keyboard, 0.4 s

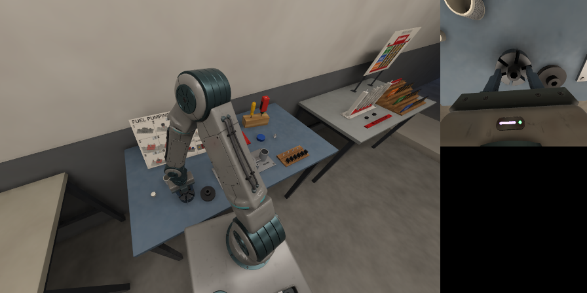R -177 709 323, 0 100 0, 88 0 48, 54. Base. Camera 759, 0 75 66, 100 0 0

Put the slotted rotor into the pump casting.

> x47
